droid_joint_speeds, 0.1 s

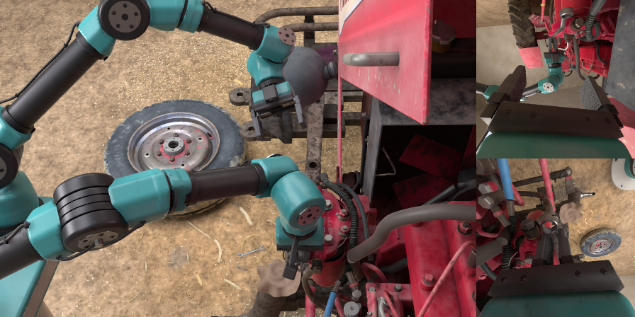R joints -27 69 53 -18 67 -61, 763 83 912, 1 3 -100, -99 -10 -1, 12. L joints 22 42 71 54 76 -134, 689 372 995, 29 -90 -33, 94 20 29, 94. Camera 836 -598 1972, -18 65 -74, 98 17 -9

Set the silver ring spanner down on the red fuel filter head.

[0.01, 0.00, 0.01, 0.01, -0.02, -0.01, 0.71, 0.00, 0.00, 0.00, 0.00, 0.00, 0.00, 0.00]
